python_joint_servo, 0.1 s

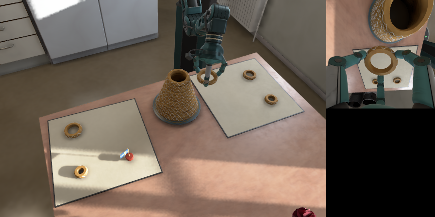R joints -52 41 97 -18 -100 -161, 423 387 220, 0 1 -100, -91 -41 -1, 77, tips 0 -47 152, 41 24 152, -41 24 152. Torso joints 782. Base. Camera 1143 707 948, -50 -38 -78, -61 79 0
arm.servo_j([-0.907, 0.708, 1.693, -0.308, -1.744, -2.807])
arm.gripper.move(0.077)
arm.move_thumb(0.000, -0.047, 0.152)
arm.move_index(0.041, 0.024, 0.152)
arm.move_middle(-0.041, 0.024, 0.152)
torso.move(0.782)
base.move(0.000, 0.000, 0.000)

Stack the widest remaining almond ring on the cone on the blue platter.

arm.servo_j([-0.818, 0.732, 1.765, -0.336, -1.847, -2.831])
arm.gripper.move(0.062)
arm.move_thumb(0.000, -0.036, 0.150)
arm.move_index(0.029, 0.017, 0.150)
arm.move_middle(-0.029, 0.017, 0.150)
